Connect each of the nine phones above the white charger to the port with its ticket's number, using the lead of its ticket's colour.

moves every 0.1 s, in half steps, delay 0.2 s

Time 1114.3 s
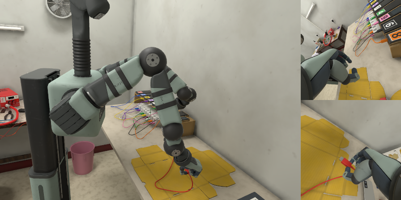C520 R551636407496598521599500515005t515526591i516550592m505538554r492536547e504526401 L539617495506599510586500448011t515477590i515444592m505463562r491466555e503535477

R496500544500494500500 B505489485
R494498545500494500500 B506489484
R494498543500494500500 B505490486
R495498535 B503492489
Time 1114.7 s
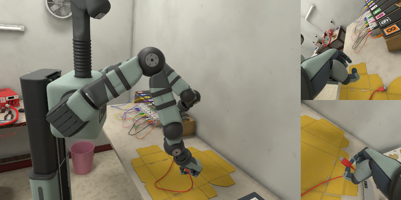C520 R551636407496598521599501515005t515526591i516550592m505538554r492536547e503526400 L544617486507599510583500445011t515477590i515444592m505463562r491466555e506535471

R496496522499498498500 B502496494
hold
hold
R499500502
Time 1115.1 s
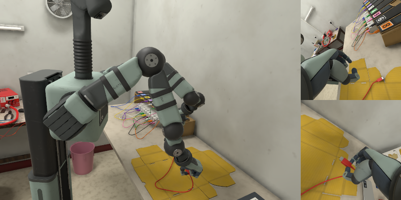C520 R551636407497598521599500515005t515526591i516550592m505538554r492536547e501526399 L546617480507599510582500443011t515477590i515444592m505463562r491466555e509535465

hold
hold
hold
hold
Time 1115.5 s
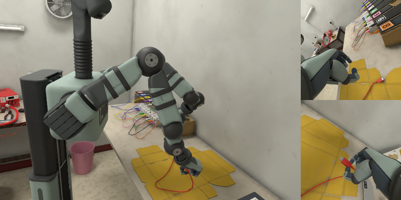C520 R551636407497598521599500515005t515526591i516550592m505538554r492536547e502526399 L546617481507599510582500443011t515477590i515444592m505463562r491466555e509535465

hold
L499514496500502500500
L500532492500504500500
L502552487500508500500
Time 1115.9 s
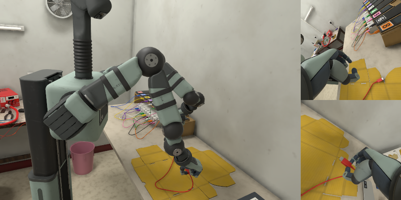C520 R551636407497598521599500515005t515526591i516550592m505538554r492536547e502526399 L546617481507599510582500443011t515477590i515444592m505463562r491466555e509535465

L503568482500510500500
L504582478500510500500
L505590480499512498500
L504590484499512498500
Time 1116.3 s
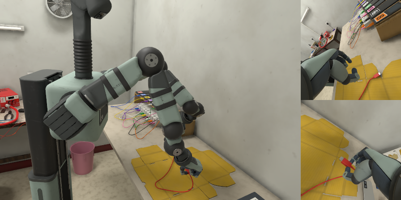C520 R551636407497598521599500515005t515526591i516550592m505538554r492536547e502526399 L547628478507599510579500438011t515477590i515444592m505463562r491466555e512542464

L501586489500512500500
L498574494500508500500
L498560499498506499500
L496546501
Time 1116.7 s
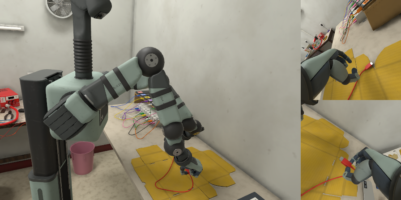C520 R551636407497598521599500515005t515526591i516550592m505538554r492536547e502526399 L549650474508599509572501431011t515477590i515444592m505463562r491466555e515557461

L496532501
L498514501
L498502501
hold
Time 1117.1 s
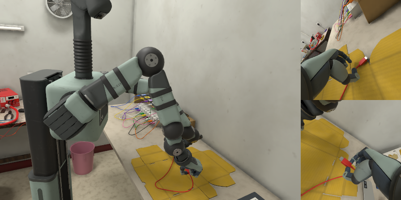C520 R551636407497598521599500515005t515526591i516550592m505538554r492536547e502526399 L549659474508599508571500430011t515477590i515444592m505463562r491466555e516566461

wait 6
L499498502500498500500
L502500506
L502502508500498500500
L503502510500496500500
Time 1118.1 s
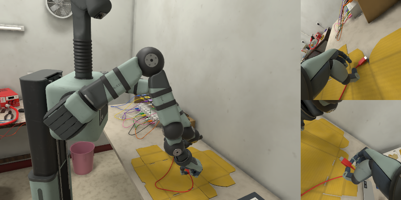C520 R551636407497598521599500515005t515526591i516550592m505538554r492536547e502526399 L549660474509599508571500430011t515477590i515444592m505463562r491466555e516566461

L503504510500496500500
L502504508500496500500
L502504508
L502506508500496500500
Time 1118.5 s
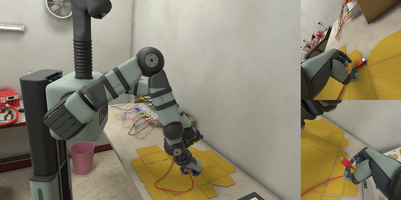C520 R551636407497598521599500515005t515526591i516550592m505538554r492536547e502526399 L550660476508599509573500432011t515477590i515444592m505463562r491466555e516568461

L503506510
L500504508500498500500
L499506504
L497510503
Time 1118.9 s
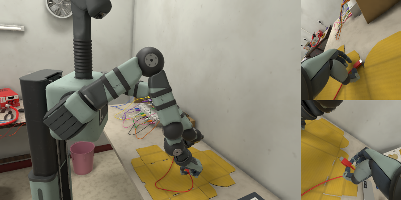C520 R551636407497598521599500515005t515526591i516550592m505538554r492536547e502526399 L552662477508599509575500434011t515477590i515444592m505463562r491466555e516571461

L496508501
L498506501
L498504499
L496504501
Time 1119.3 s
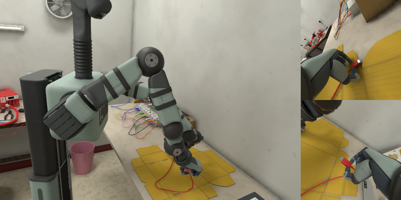C520 R551636407497598521599500515005t515526591i516550592m505538554r492536547e502526399 L552664478508599509575500434011t515477590i515444592m505463562r491466555e516573461

L496502501
L496502501
L496504501
L496498501
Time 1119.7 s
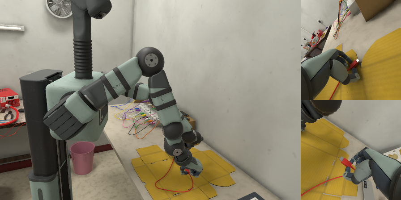C520 R551636407497598521599500515005t515526591i516550592m505538554r492536547e502526399 L552665478508599509575500434011t515477590i515444592m505463562r491466555e516575461

Lt499500500
hold
hold
hold
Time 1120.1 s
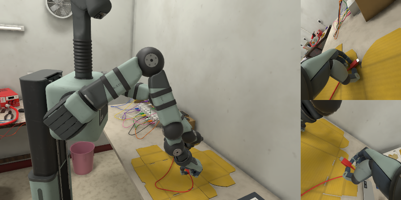C520 R551636407497598521599500515005t515526591i516550592m505538554r492536547e502526399 L552665478508599509575500434011t514477590i515444592m505463562r491466555e516574461

hold
L499500502499498498500
Lt501499500i500502500
L497502503t500495500i500505500
hold
Lt500496500i500505500
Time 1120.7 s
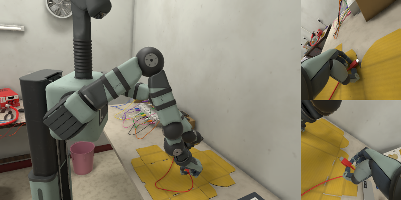C520 R551636407497598521599500515005t515526591i516550592m505538554r492536547e502526399 L552665478508599509576499435010t514477590i515445591m505463562r491466555e516574461

Li500505500
hold
Lt500501500i500500501
Li500501499
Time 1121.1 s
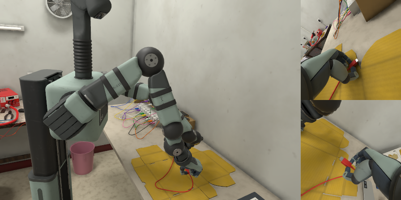C520 R551636407497598521599500515005t515526591i516550592m505538554r492536547e502526399 L552665478508599509576499435003t514473590i515450591m505463562r491466555e516575461

Lt501498498i501503498m500500497r500500498
hold
Lt501496499i501504499r500500497
Lm500500497
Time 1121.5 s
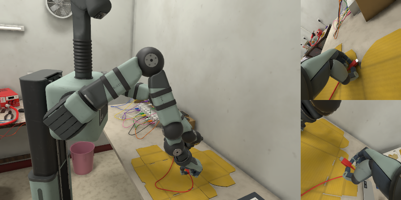C520 R551636407497598521599500515005t515526591i516550592m505538554r492536547e502526399 L552665478508599509576499435003t514473589i516451590m505463561r491466554e516575461

Lr500500498
Li500504499m500500497r500500498
Lt500496499m500500497r500500498
Lr500500498
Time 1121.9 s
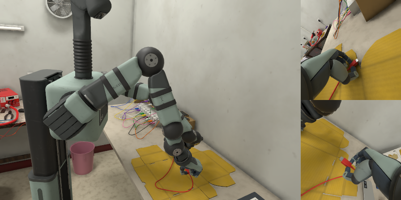C520 R551636407497598521599500515005t515526591i516550592m505538554r492536547e502526399 L552665478508599509576499435002t515472589i516451591m505463557r491466552e516575461

hold
Lm500500498r500499498
hold
L496498499t501495498i501506498
L496484499t501492497i502508496r500499499
L496466501502500499500t501491496i502509495m500499500r500499499
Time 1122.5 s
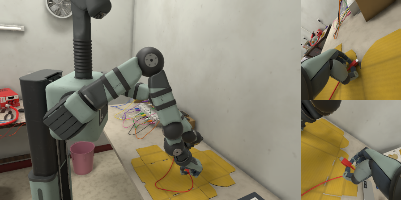C520 R551636407497598521599500515005t515526591i516550592m505538554r492536547e502526399 L552665478508599509576499435002t515472590i515451591m505463554r491465549e516575461

L497448503502502499500i502510495
L494436502500508500500
L490436501500520500500m500500499
R496498499500502500500 L485442498500530500500
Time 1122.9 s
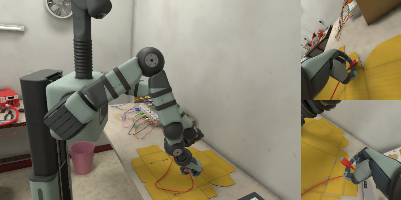C520 R551636407497598521599500515005t515526591i516550592m505538554r492536547e502526399 L552659478509599510575500434001t515471589i517452592m505462553r491464547e516568462

R490490495500516500500e491488498 L482448495501534502500
R483482490500530500500e481476499 L479448493501534502500
R478480490500536500500e478472496 L475450493500534500500
R478480490499536498500e481474491 L475450493500534500500
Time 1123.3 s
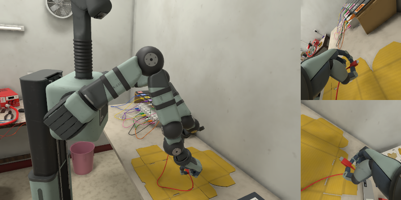C520 R551636407497598521599500513005t515526591i516550592m505538554r492536547e501525399 L550647477510599508563500423001t514471589i520453592m505462552r491464547e515552463

R478480490498536499500e482476488 L475452493500536500500t503491497i498509494
R480480489498536501500e485480490 L474454491500536500500
R480478487500538500500e485484492 L473454491500534500500
R480478487500538500500e489486491 L473452491500534500500i497510493
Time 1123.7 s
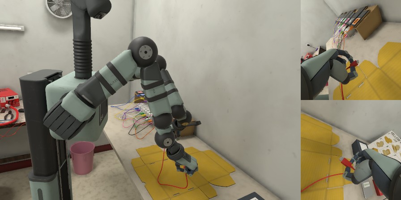C520 R546631404504598521599500483005t515526591i516550592m505538554r492536547e496519398 L545635475512599505537500407001t514471589i520453592m505462552r491464547e509537464

R480480489498536501500e493490490 L473452491500534500500
R480480489498536501500e493492491 L473454491500534500500
R480480489500538500500e493494498 L474454491501534502500t503491496i501509494
R480478489499538498500e496494499 L474454491501534502500
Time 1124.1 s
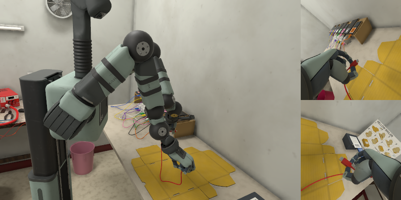C520 R543627402509598519590500456005t515526591i516550592m505538554r492536547e492515395 L539625473513599501511500401001t515471590i516452592m505462552r491464547e501524465

R480478487499538498500e491494505 L472454489500534500500
R480480489500536500500e494496502 L472454489500534500500
R480480489498536501500e498498494 L473452491500534500500
R480480489500538500500e496496499 L474452491500536500500
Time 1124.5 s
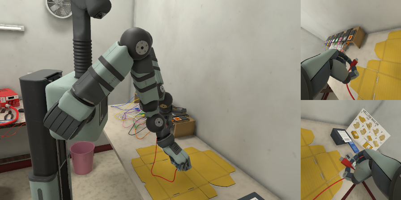C520 R539622399515598516573500432005t515526591i516550592m505538554r492536547e490513395 L534615470512599498485500401002t517472590i516453592m505462552r491464547e492514467

R480480489500538500500 L474454489500536500500e456466535
R481480491500536500500 L474454489500534500500e468472547
R481480491498536501500 L475458493500530500500e476480553
R481480491498536501500 L479464493500526500500e483486551
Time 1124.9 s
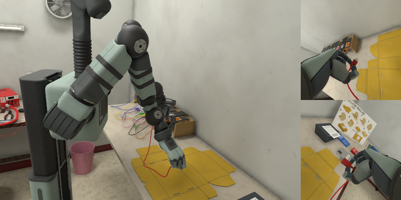C520 R535618396518598511551500414005t515526591i516550592m505538554r492536547e488512396 L528605468512599495459500409002t517472590i516453592m505462552r491464547e480505472

R480478489500536500500 L488478495500516500500t500491496e492494531
R480478489500538500500
R482480487500538500500
R482482487500536500500
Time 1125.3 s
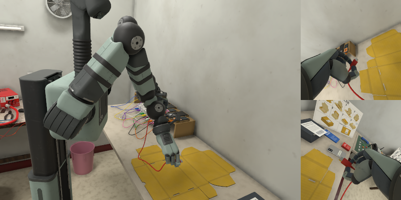C520 R531613394520598505526500403005t515526591i516550592m505538554r492536547e486510397 L524597466511599493442500418002t517472590i516453592m505462552r491464547e476501482

R480480489500536500500
R478478490500536500500
R480478489500536500500
R482480488500538500500
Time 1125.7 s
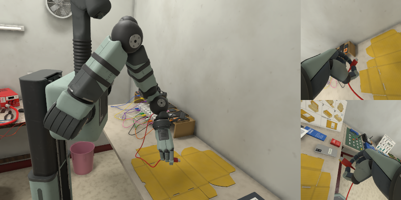C520 R527609391521598500497500400005t515526591i516550592m505538554r492536547e484509396 L524597466510599493442500418002t517472590i516452592m505462552r491464547e476501482

R482482488500538500500
R480480489500536500500
R480480489498536501500
R480480489498538501500 Lt499491496
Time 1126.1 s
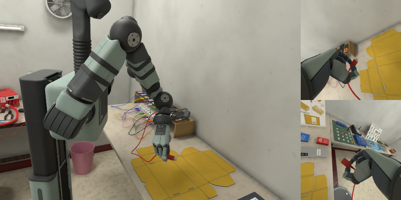C520 R524605389520598495472501404005t515526591i516550592m505538554r492536547e484508395 L524597466511599493442500418002t517472590i516452592m505462552r491464547e476501482

R480480489500538500500
R480480489500536500500
R482480488500536500500
R482480488500534500500
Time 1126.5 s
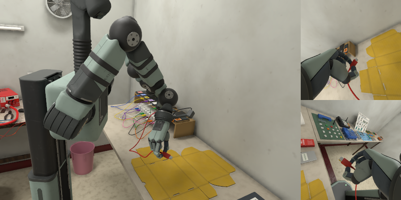C520 R519601386517598488443500418005t515526591i516550592m505538554r492536547e484508392 L524597466511599493442500418002t516471590i516452592m505462552r491464547e476501482

R488488493500520500500
R495496497500506500500
hold
hold
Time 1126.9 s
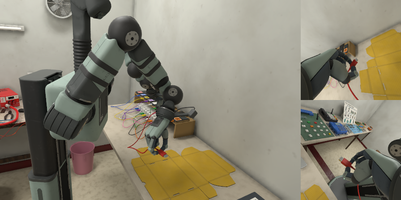C520 R516597384514598485426500432005t515526591i516550592m505538554r492536547e484507389 L524597466511599493442500418002t516471590i516452592m505462552r491464547e476501482

R496500501500500500500
hold
R498498501
L498500499
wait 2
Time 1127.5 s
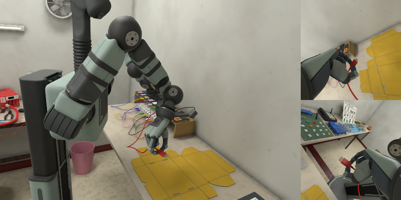C520 R516597384514598485426500433005t515526591i516550592m505538554r492536547e484507389 L524597466511599493442500418002t516471590i516452592m505462552r491464547e476501482

Lt500492497i502510494
hold
B500502503
B500506511
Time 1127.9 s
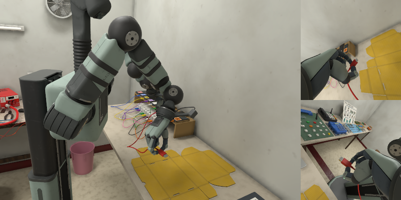C520 R516597384514598485426500433005t515526591i516550592m505538554r492536547e484507389 L524597466511599493442500418002t515471590i518452592m505462552r491464547e476501482

B499512524
B498519537
B498525548
B497530557
